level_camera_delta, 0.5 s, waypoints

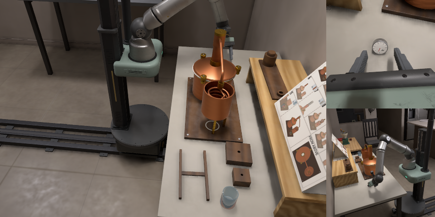R 382 845 1403, 9 69 -72, -98 -8 -19, 59. Base. Camera 1596, 1 67 75, 100 -1 0

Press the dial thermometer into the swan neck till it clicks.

R505523475502501501500 B500500500
